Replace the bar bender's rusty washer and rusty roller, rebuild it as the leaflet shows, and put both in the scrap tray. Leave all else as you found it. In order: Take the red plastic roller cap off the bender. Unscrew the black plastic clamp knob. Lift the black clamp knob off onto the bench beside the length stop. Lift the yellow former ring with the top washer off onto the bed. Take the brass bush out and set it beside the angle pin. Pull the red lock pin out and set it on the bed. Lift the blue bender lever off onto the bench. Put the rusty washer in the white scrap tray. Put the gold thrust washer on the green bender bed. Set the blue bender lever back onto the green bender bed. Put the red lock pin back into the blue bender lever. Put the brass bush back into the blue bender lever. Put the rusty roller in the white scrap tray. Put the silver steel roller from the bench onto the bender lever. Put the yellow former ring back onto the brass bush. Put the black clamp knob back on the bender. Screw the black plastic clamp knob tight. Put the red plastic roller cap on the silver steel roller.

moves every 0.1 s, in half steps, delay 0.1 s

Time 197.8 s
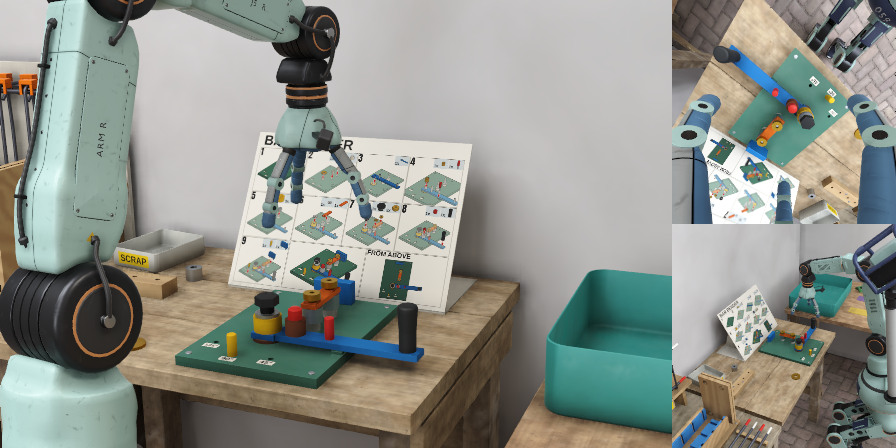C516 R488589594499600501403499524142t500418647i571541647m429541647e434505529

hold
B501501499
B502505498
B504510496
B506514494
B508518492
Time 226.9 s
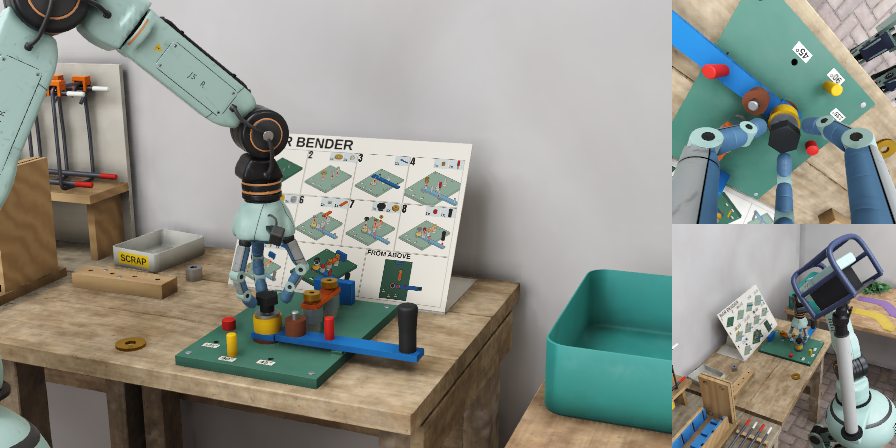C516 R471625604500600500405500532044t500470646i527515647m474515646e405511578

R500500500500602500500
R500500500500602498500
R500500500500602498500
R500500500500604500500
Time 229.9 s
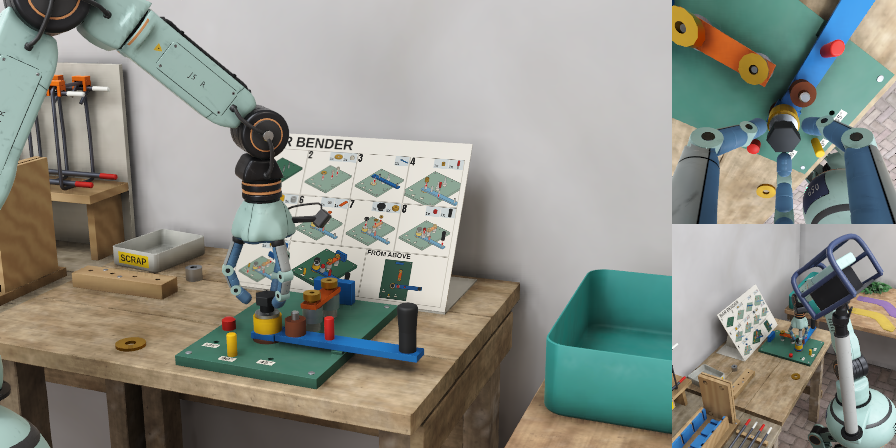C516 R471625604500600500458500409044t500470646i527515647m474515646e405511578

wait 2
Rt500503501i496498500m503498501
hold
Rt500504500i496498500m504498500
Rt500505500i496498500m505497500
Rt500505500i496498500m505497500
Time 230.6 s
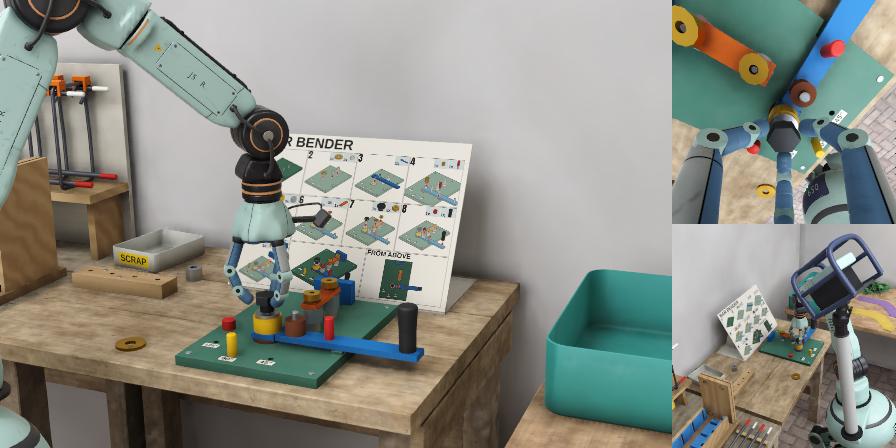C516 R471625604500600500458500409037t500474647i523513647m477514647e405511578

Rt500505500i496498500
Rt500505500i496498500m505497500
Rt500500499i496498500m501499500
Rt500505498i495497498m506496497
R500502500t500513494i485491492m516490491
Rt500521490i476486485m525486484
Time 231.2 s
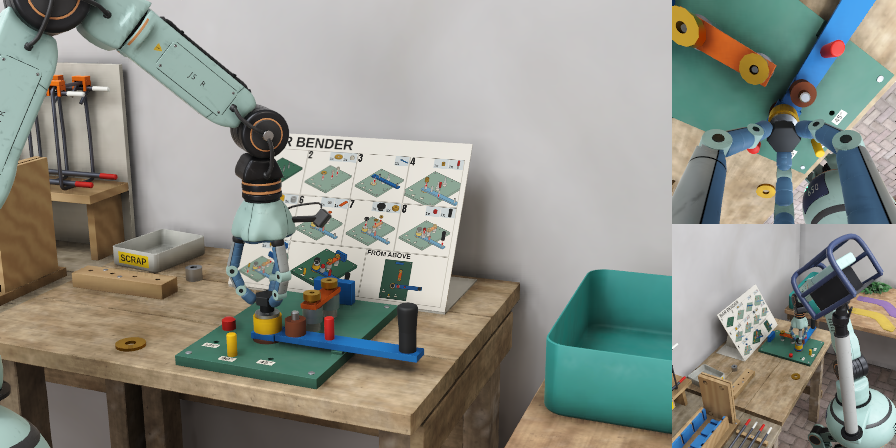C516 R471625604500600500458500409029t500477647i519511647m481511647e405511578

Rt500522489i475485484m527485483
R500500500500484500500m526485483
R500500500500452500500
R500500500500424500500
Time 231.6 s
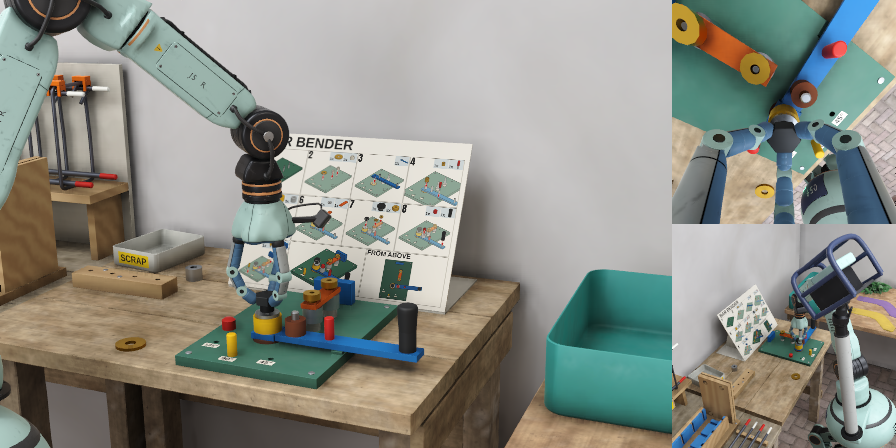C516 R471626604500600500463500407025t500479646i518511646m482511646e405511578

R500498500500408500500
R500498500500402500500
R500500500500398500500
R500500500500398500500
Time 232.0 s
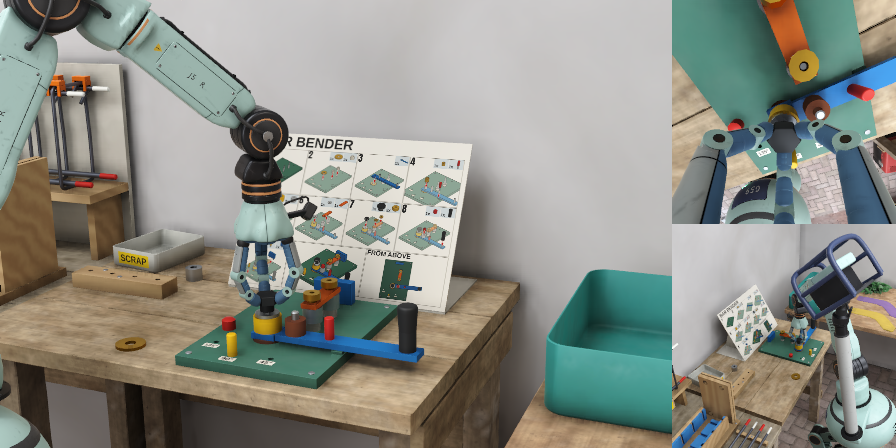C516 R471625604500600500527500404025t500479646i518511646m482511646e405511578

R500498500498396500500
R500500500498398502500
R500500500500398502500
R500498500500396500500
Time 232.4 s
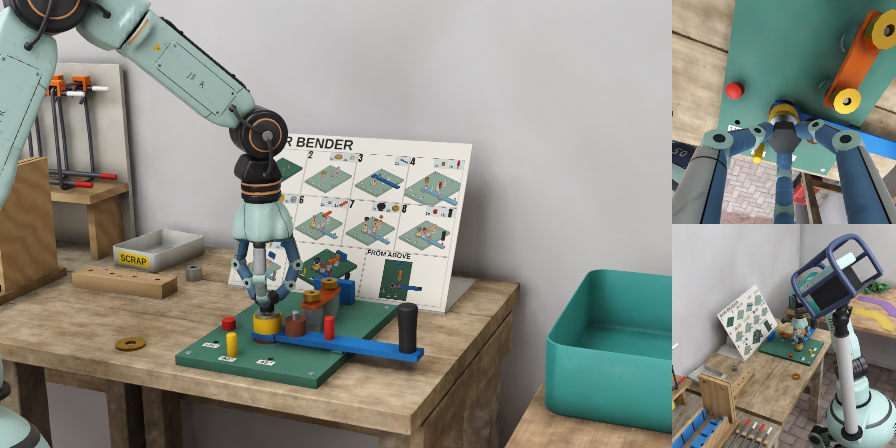C516 R471625604500600500586500449025t500479646i518511646m482511646e405511578

R500500500500396500500
R500500500500398502500
R500498500498398502500
R500500500498396500500
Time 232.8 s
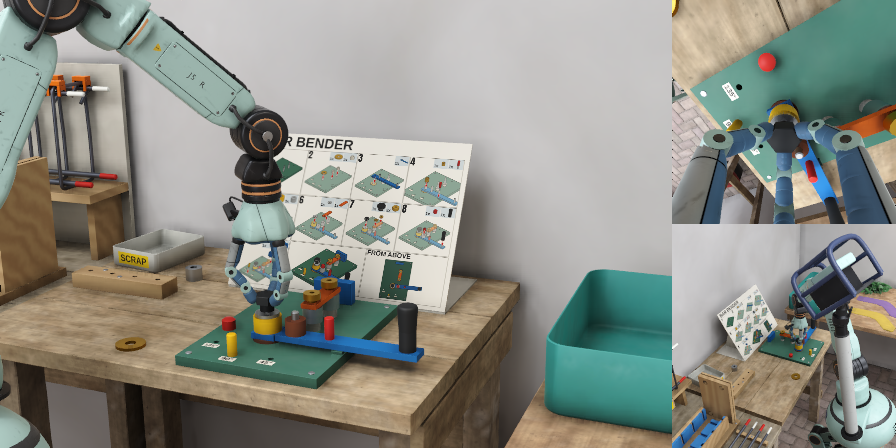C516 R471625604500600500597500524025t500479646i518511646m482511646e405511578

R498500500500396500500
R500498500500396500500
R500500500500396500500
R500500500500398500500
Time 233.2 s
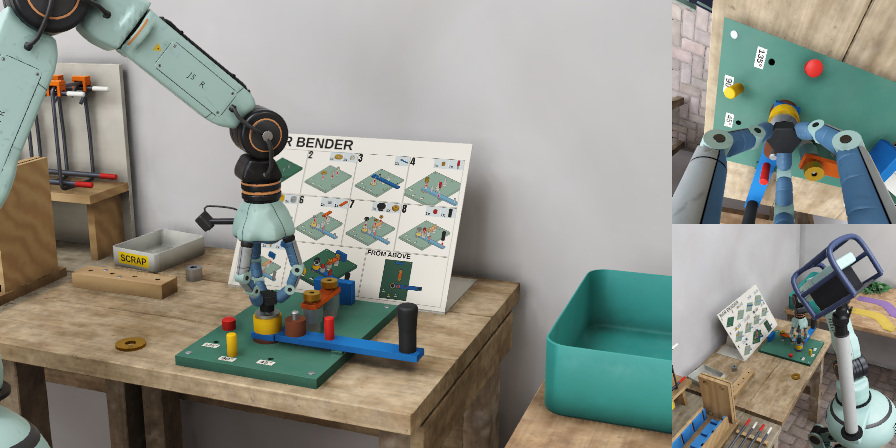C516 R471625604500600500560500580025t500479646i518511646m482511646e404511578

R500498500498398502500
R500498500498396502500
R498500500500396500500
R498500500500398500500
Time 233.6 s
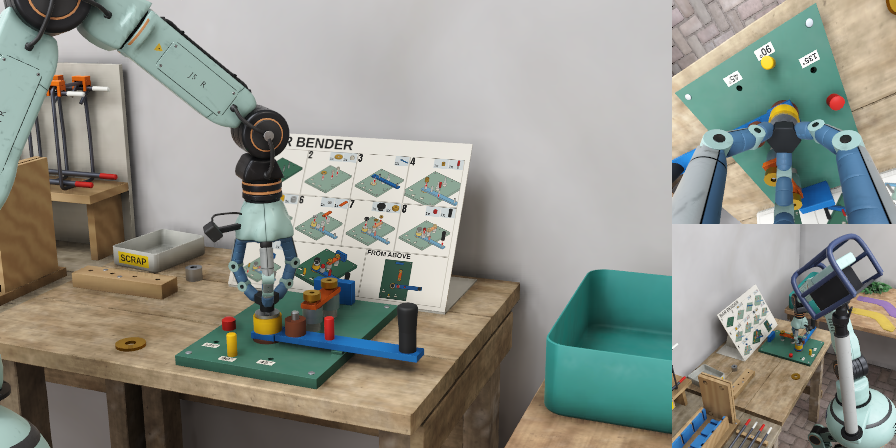C516 R471625604500600500477500597025t500479646i518511646m482511646e405511578

R500498500500398500500
R500498500500396500500
R500500500498398500500
R500500500498402500500
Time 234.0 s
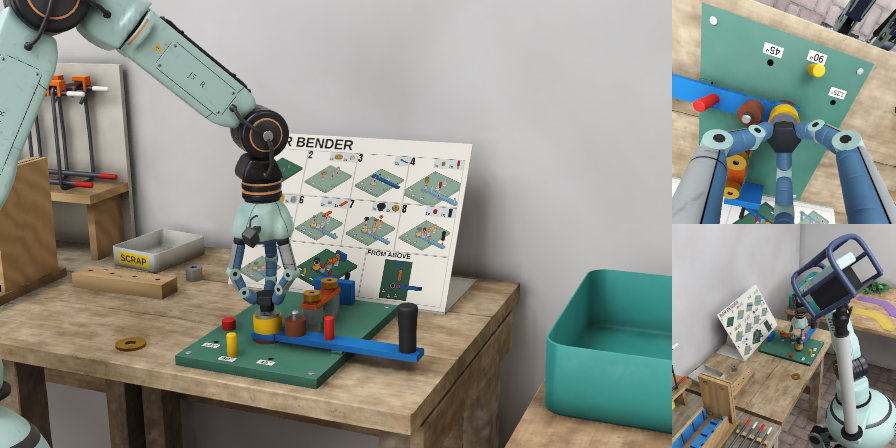C516 R471625604500600501416500554025t500479646i518511646m482510646e404511578

R500498500500412500500
R500500500500436500500
R500500500500470500500
Ri476484484m525485484
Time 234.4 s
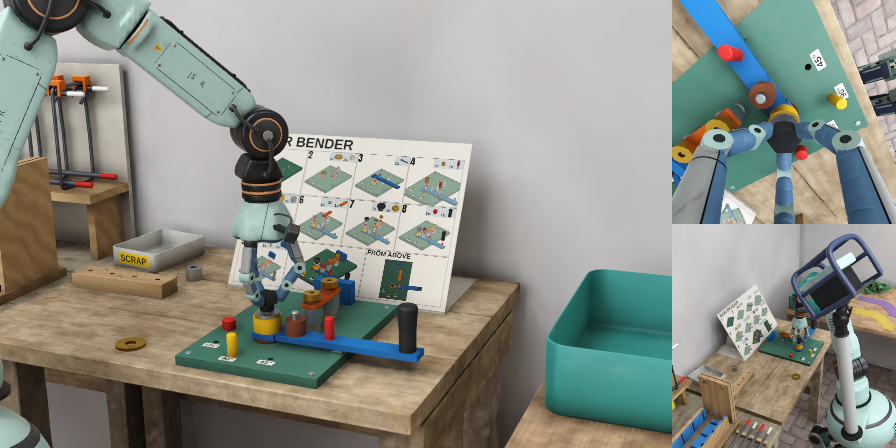C516 R471625604500600500400500494025t500479646i518511646m482511646e404511578

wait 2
Rt500511495i487492493m514492493
Rt500501500i499500500m501500500
Rt500498500i502501500m498501500
Rt500496500i503502500m497502500
Rt500492500i507504500m493504500
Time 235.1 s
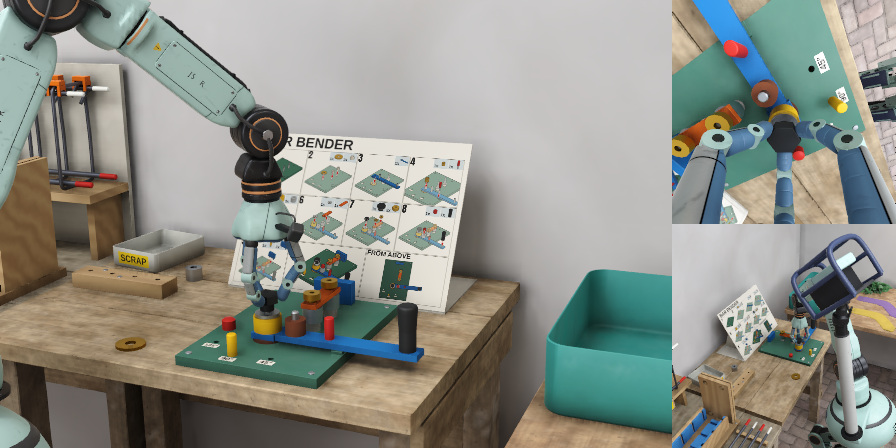C516 R471625604500600500400500491030t500477646i520512646m480512647e404511578

Rt500492500i507504500m492504500
Rt500495500i505503500m495503500
Ri502501500m498501500
R500500500500518500500
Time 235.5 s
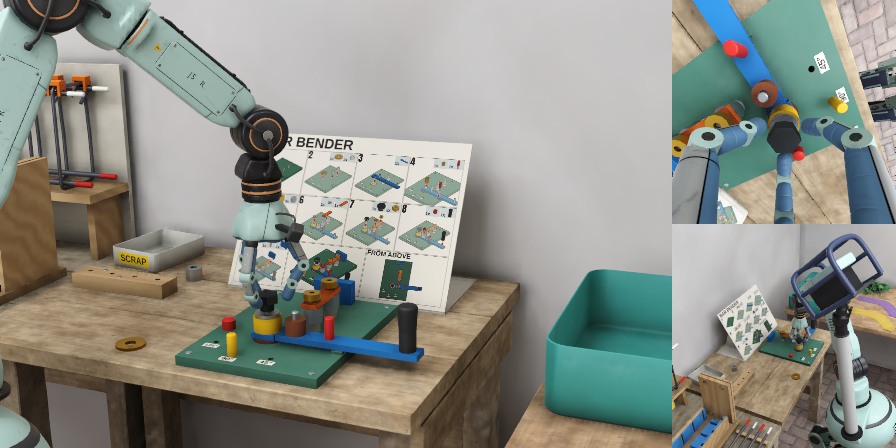C516 R471625604500600500400500491045t500469646i526515646m474515647e404511578

R500500500500548500500
R500500500500574500500
R500500500500592500500
R500500500500600500500
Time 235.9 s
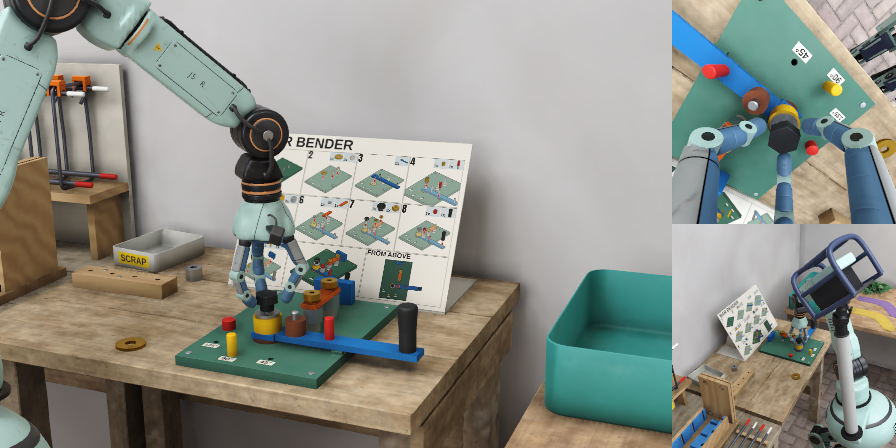C516 R471625604500600500405500532045t500469646i526515646m474515647e405511578

R500500500500602500500
R500500500500602498500
R500500500500602498500
R500500500500604500500
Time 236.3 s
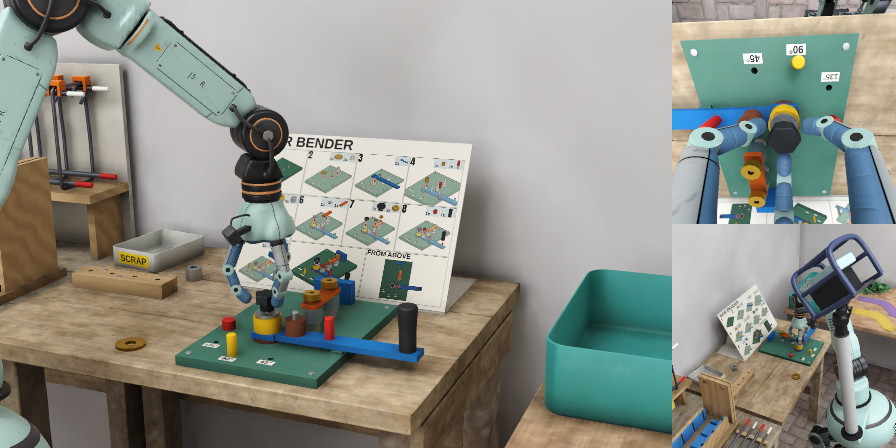C516 R471625604500600500454500589045t500469646i526515646m474515647e404511578

R500500500502604500500
R500500500502604500500
R500500500500604500500
R500500500500604500500
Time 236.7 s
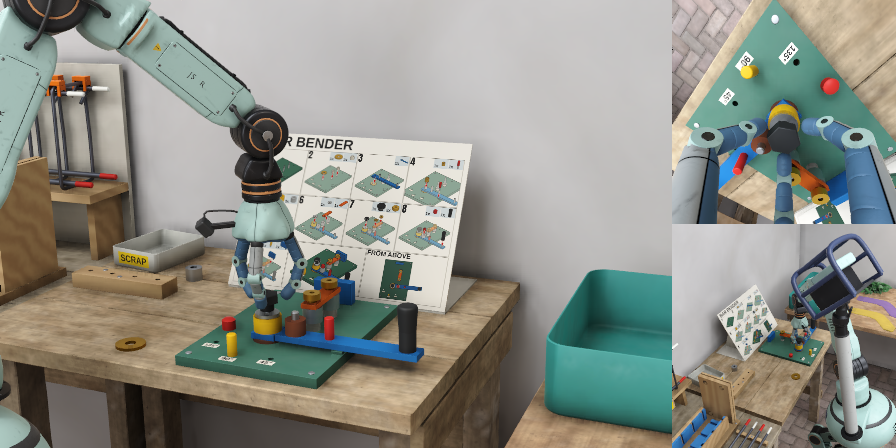C516 R471625604500600500530500595045t500469646i526515646m474515647e404511578

R500500500500602498500
R500500500500602498500
R500500500500604500500
R500500500500604500500
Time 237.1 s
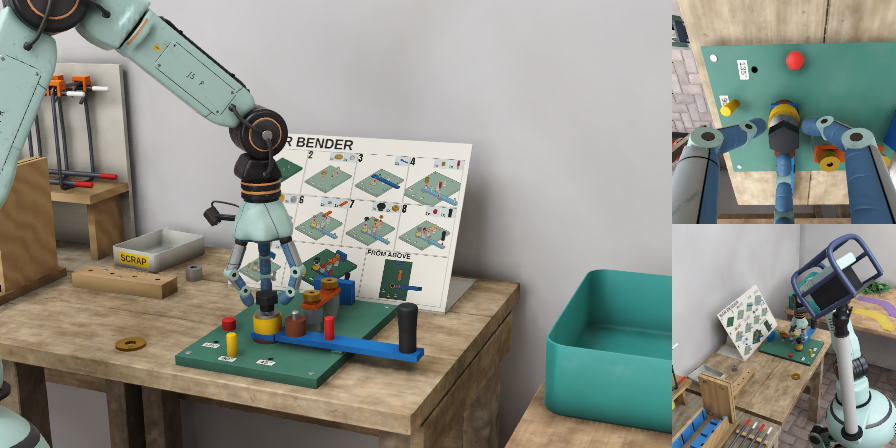C516 R471625604500600500588500547045t500469646i526515646m474515647e404511578

R500500500500602500500
R500500500502602498500
R500500500502602498500
R500500500500602500500
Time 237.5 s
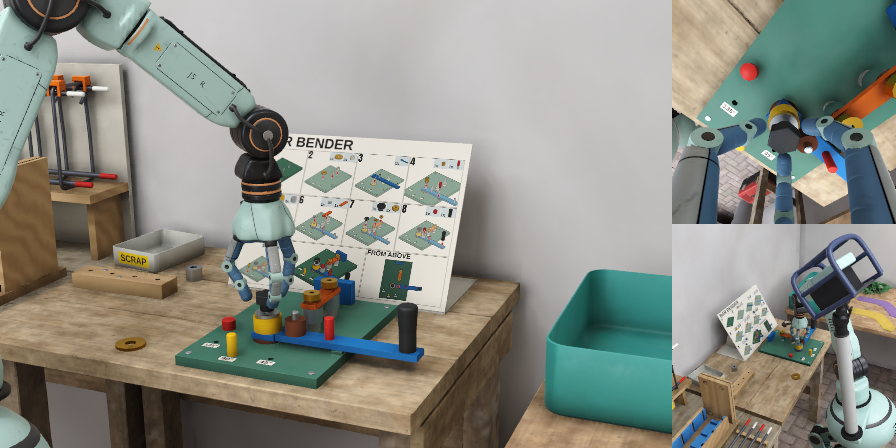C516 R471625604500600500596500472045t500469646i526515646m474515647e404511578

R500500500500604500500
R500500500500602500500
R498498500500604498500
R500500500500604498500
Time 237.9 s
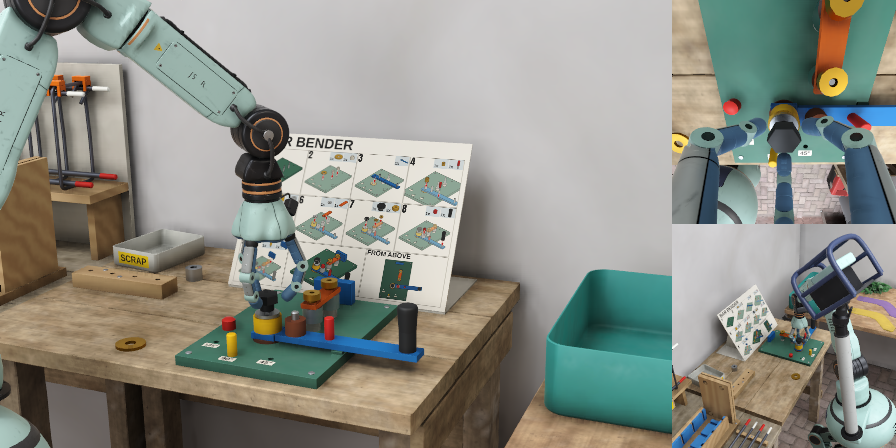C516 R471625604500600500549500413045t500469646i526515646m474515647e405511578

R500500500500604500500
R500500500500596500500
R500500500500586498500
R500500500500562498500
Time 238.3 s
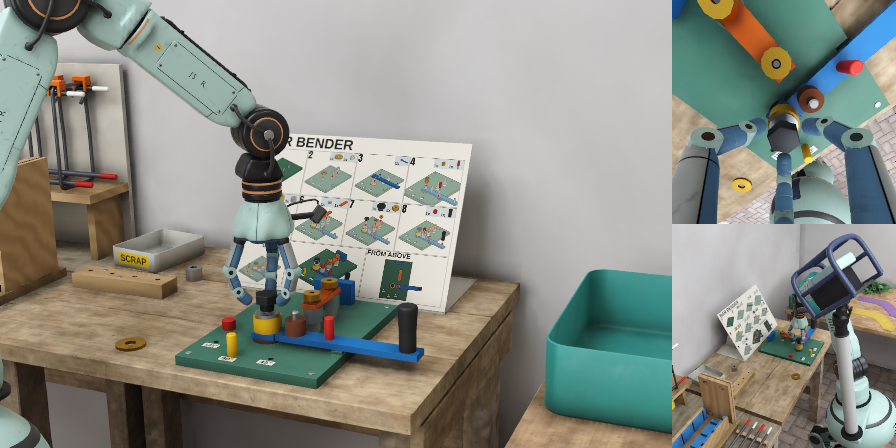C516 R471625604500600500478500403045t500469646i526515646m474515647e405511578

R500500500500530500500
hold
hold
Rt500504500i496498500m504497500
hold
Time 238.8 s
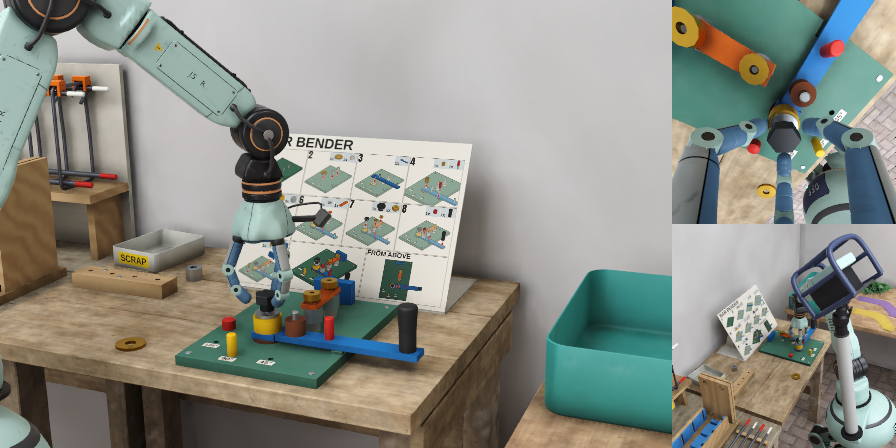C516 R471625604500600500458500409045t500469646i526515646m474515647e405511578

Rt500504500i496498500m504497500
Rt500504500i496497500m504498500
Rt500504500i496497500m504498500
Rt500504500m504498500
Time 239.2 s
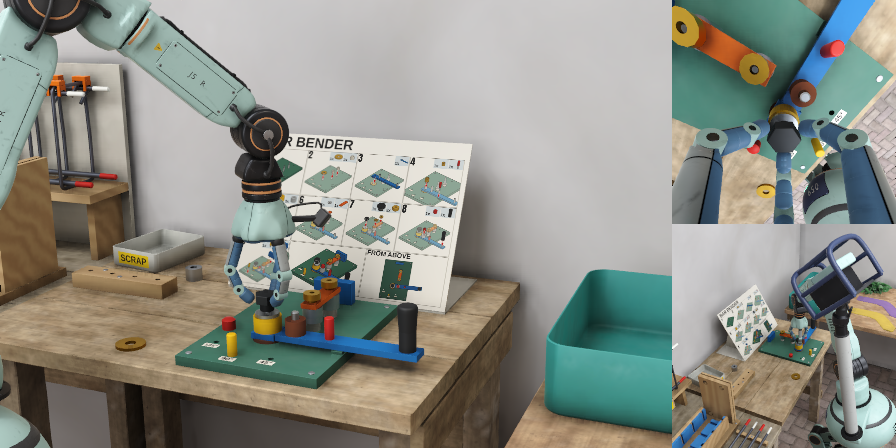C516 R471625604500600500458500409035t500474646i522513646m478512647e405511578

Rt500504500i496498500m504498500
Rt500499500i499500500m501500500
Rt500507497i490494495m510494495
Rt500515493i480488489m520489489
R500500500500496500500t500521489i474485483m526485483
R500500500500468500500t500520490
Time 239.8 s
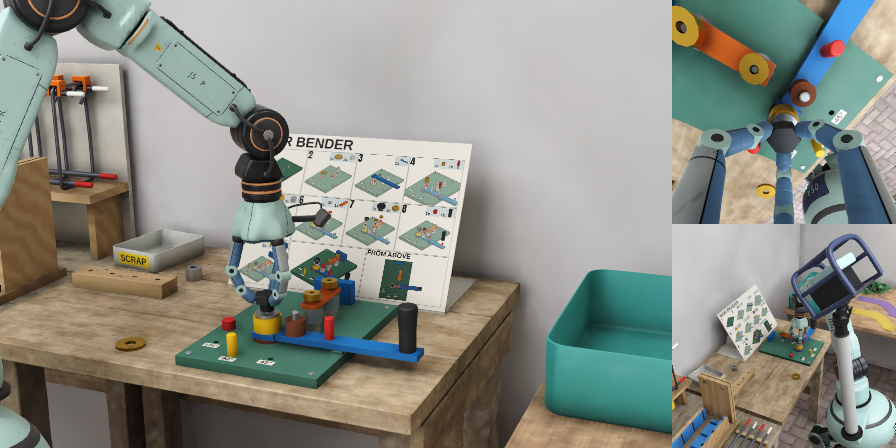C516 R471625604500600500458500409027t500478646i519511646m482510646e405511578

R500500500500436500500i475486484
R500498500500416500500i476485485
R500498500500404500500
R500498500500396502500
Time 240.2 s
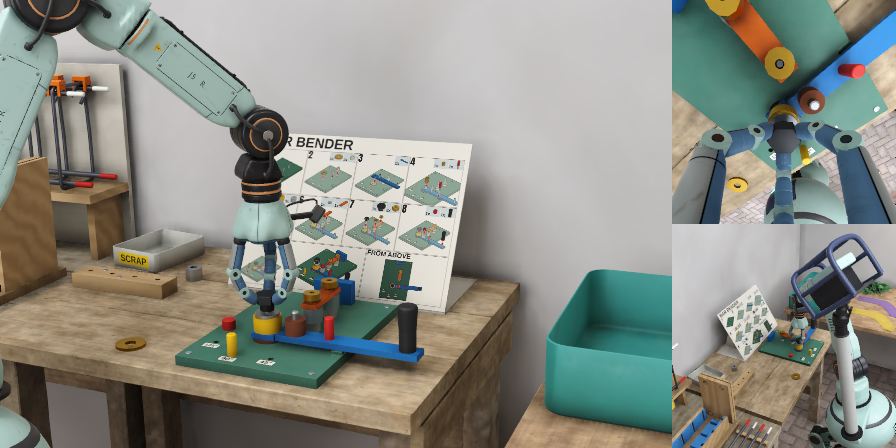C516 R471625604500600500498500400025t500479645i518511646m482510646e404511578

R500498500500396502500
R500498500500396500500
R498498500500398500500
R500498500500398502500
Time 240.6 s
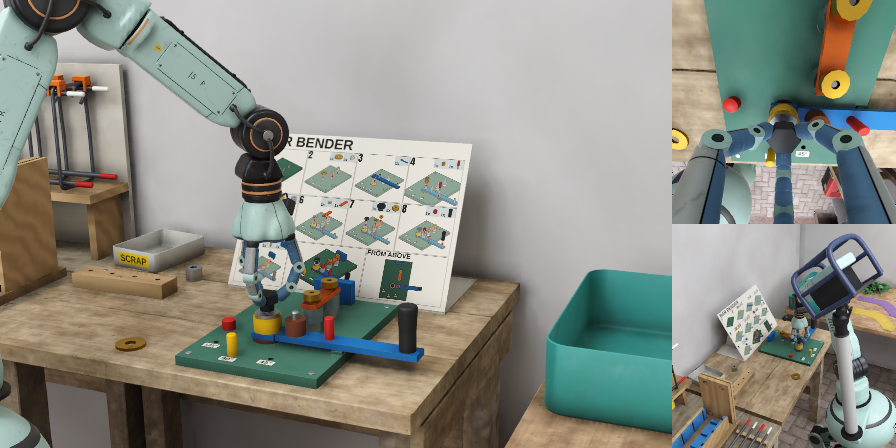C516 R471625604500600500569500427025t500479645i518511646m482510646e404511578

R500498500500396502500
R498498500500396500500
R498498500500396500500
R500498500498398500500
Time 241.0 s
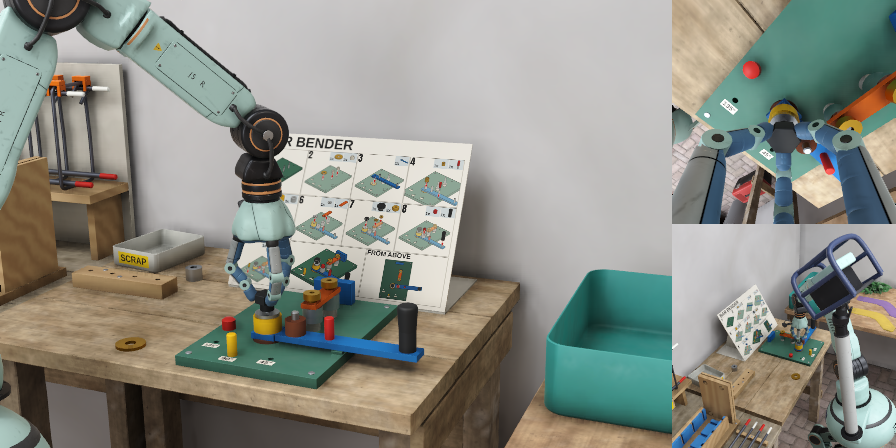C516 R471625604500600500600500496025t500479645i518511646m482510646e404511578

R500498500498400500500
R498498500500396502500
R500498500500396502500
R500498500500398500500
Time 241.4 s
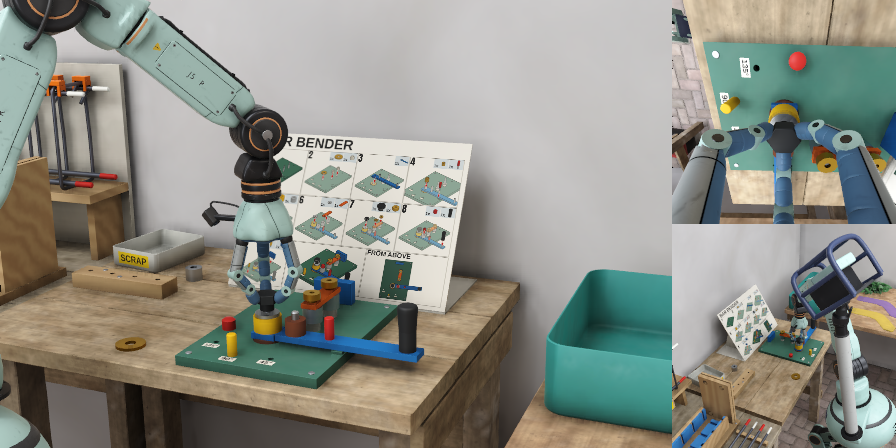C516 R471625604500600500574500567025t500479645i518511646m482510646e404511578

R498498500498398500500
R498498500498398500500
R500498500500398502500
R500498500500396502500
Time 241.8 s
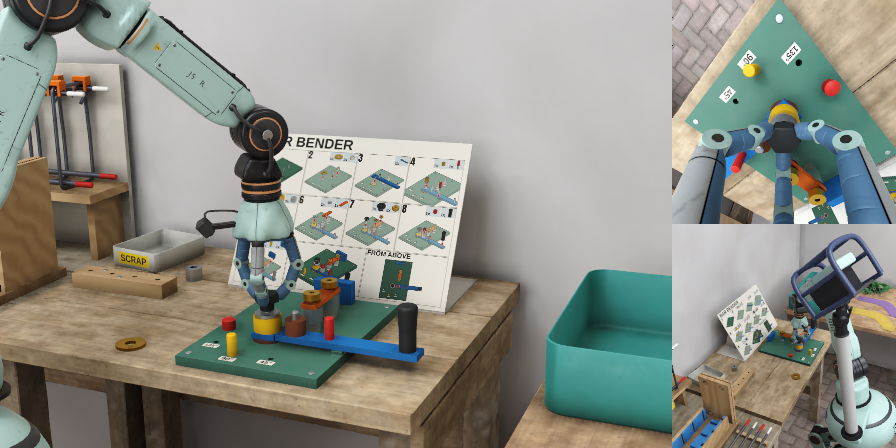C516 R471625604500600500507500600025t500479645i518511646m482510646e404511578

R500498500500396500500
R500498500500398500500
R500498500498398500500i477484485m526487484
R500498500498398500500
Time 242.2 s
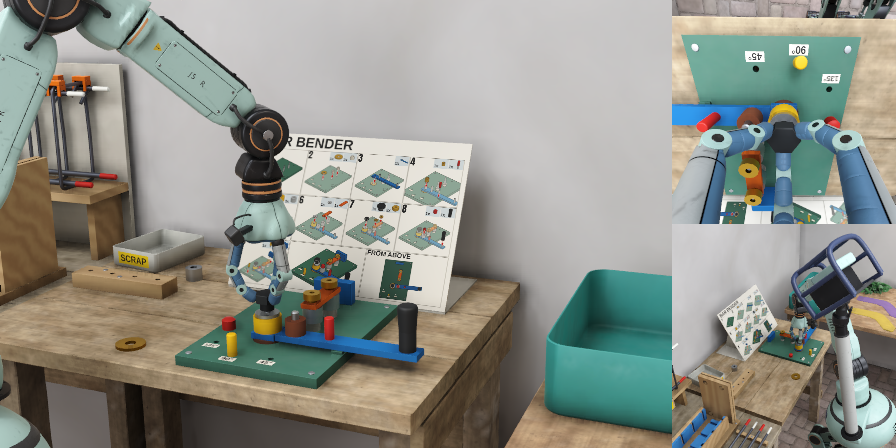C516 R471625604500600501434499575025t500479645i518511646m482510646e405511578

R500498500500398500500
R500498500500408500500
R500498500500424500500
R500498500500454500500
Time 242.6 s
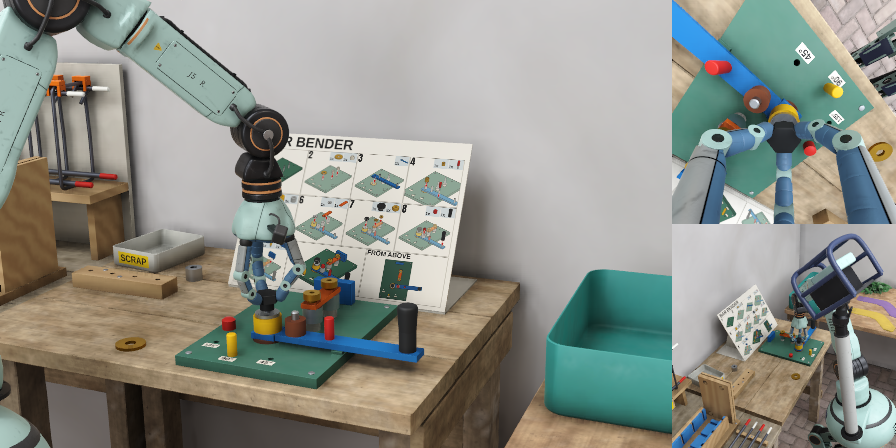C516 R471625604500600500401500511025t500479645i518510646m482510646e404511578

hold
hold
hold
hold
hold
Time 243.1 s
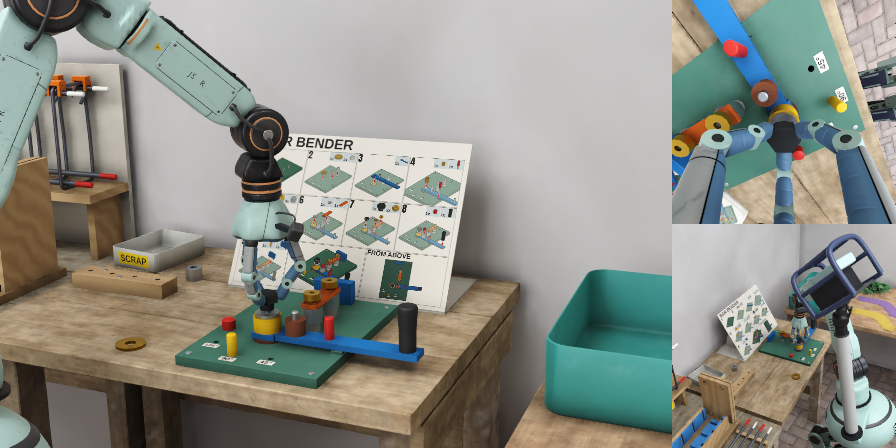C516 R471625604500600500400500491025t500479645i518510646m482510646e404511578

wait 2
Rt500510496i487492494m513493494
Rt500499500i499500500m501500500
Rt500498500i502501500m498501500
Rt500496500i503502500m497502500
Rt500493500i506503500m493504500
Rt500493500i507504500m493504500
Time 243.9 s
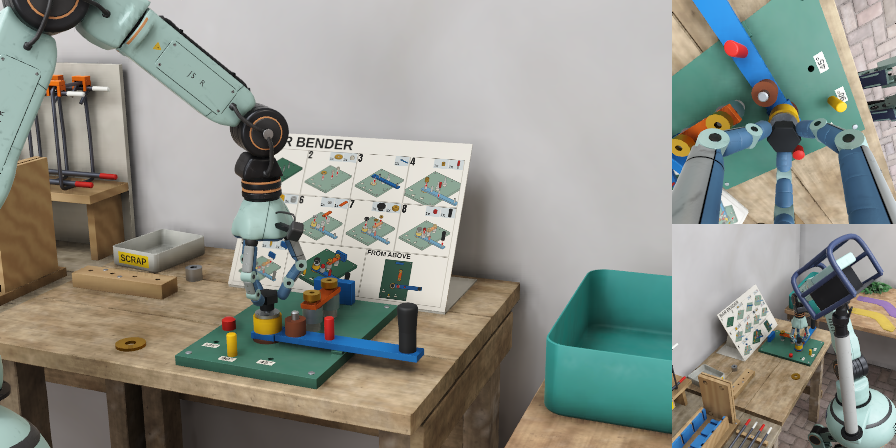C516 R471625604500600500400500491032t500475646i521512646m480512646e404511578

Rt500496500i505503500m495503500
hold
R500500500500516500500t500500501
R500500500500548500500
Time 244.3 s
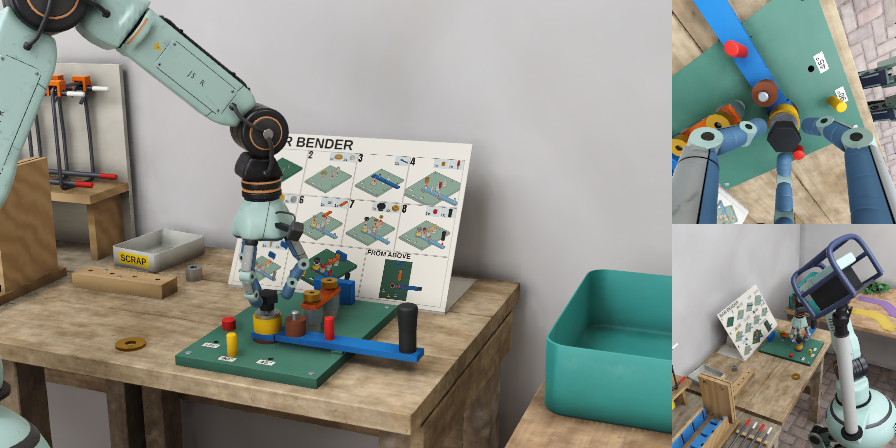C516 R471625604500600500400500493044t500470646i527515646m474515646e404511578

R500500500500576500500
R500500500500594500500
R500500500500600500500
R500500500500602498500
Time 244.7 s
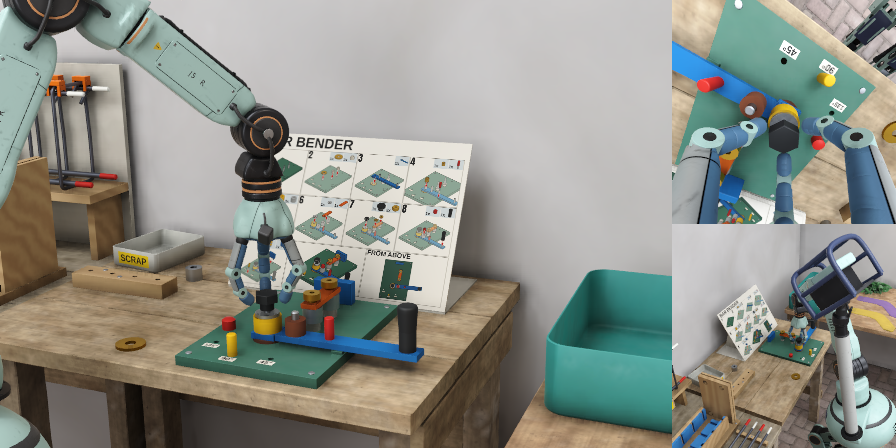C516 R471625604500600500413500549044t500470647i527515646m474515646e404511578

R500500500500604498500
R500500500500602500500
R500500500502602500500
R500500500502602500500
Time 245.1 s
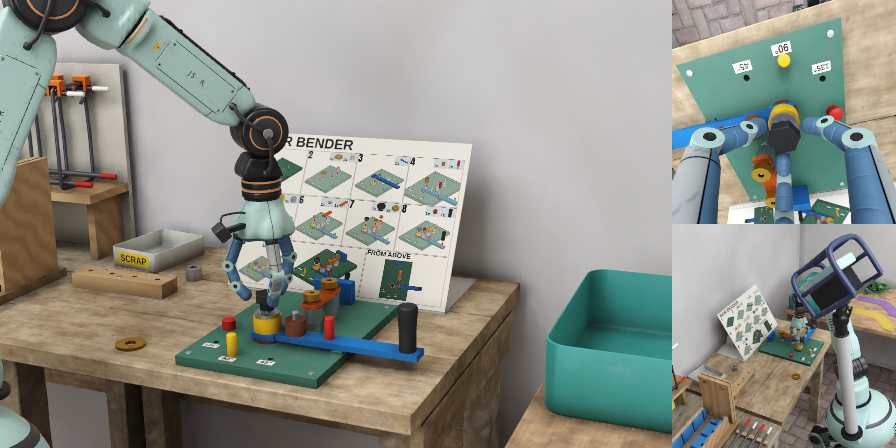C516 R471625604500600500473500596044t500470647i527515646m474515646e404511578

R500500500500602500500
R500500500500602500500
R500500500500600500500
R500500498500604500500
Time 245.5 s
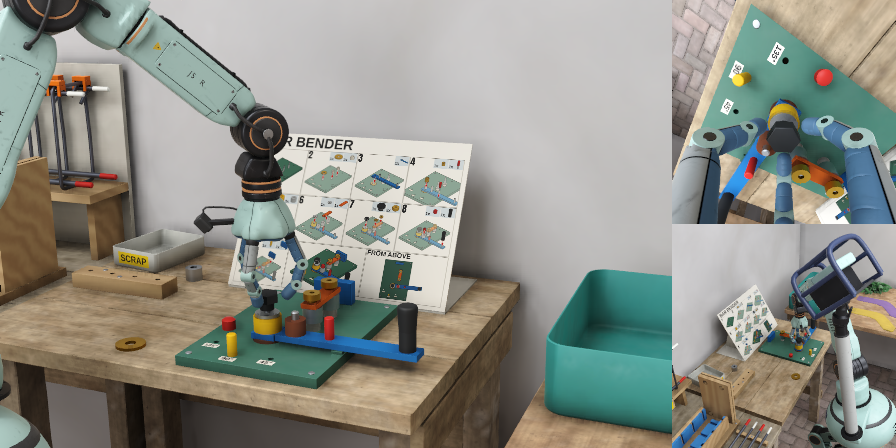C516 R471625604500600500538500592044t500470647i527515646m474515646e404511578

R500500500500604498500
R500500500500604498500
R500500500500602500500
R500500500500602500500
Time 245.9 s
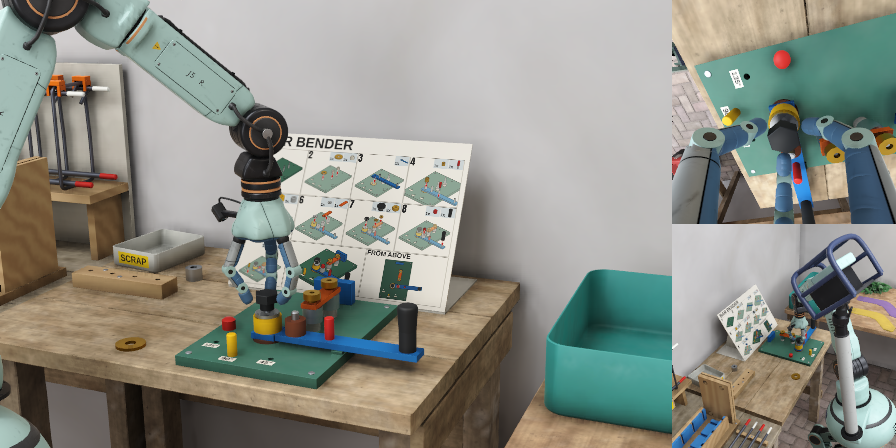C516 R471625604500600500593500538044t500470647i527515646m474515646e404511578

R500500500500604500500
R500500500502604498500
R500500500502604498500
R500500500500602500500
